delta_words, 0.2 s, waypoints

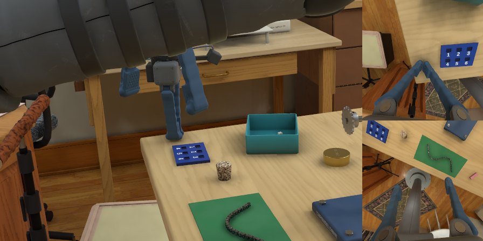R -47 253 803, 0 100 0, 70 0 -71, 124. L -48 454 1177, 0 100 0, -14 0 -99, 1. Camera 468, -3 34 94, 100 8 0

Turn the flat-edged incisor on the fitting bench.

R right 0 L left 1 down 2 near 5 ccw 6 open 1
